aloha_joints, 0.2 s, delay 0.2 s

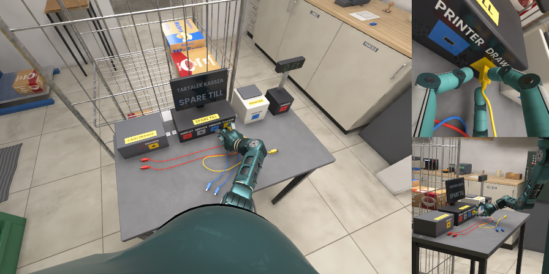R joints 15 24 64 58 -77 7, 670 10 51, 87 25 -42, 40 -86 32, 26, tips 0 -21 152, 18 10 153, -19 11 153. Torso joints 680. Base. Head 11 54. Camera 102 14 765, 57 11 -81, 19 -98 0
[0.255, 0.419, 1.110, 1.008, -1.340, 0.129, 0.17, 0.000, -0.021, 0.152, 0.018, 0.010, 0.153, -0.019, 0.011, 0.153, 0.680, 0.000, 0.000, 0.000, 0.194, 0.949]

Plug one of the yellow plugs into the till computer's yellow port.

[0.289, 0.311, 1.385, 0.992, -1.452, 0.252, 0.12, 0.000, -0.021, 0.153, 0.018, 0.010, 0.153, -0.016, 0.009, 0.152, 0.680, 0.000, 0.000, 0.001, 0.191, 0.949]
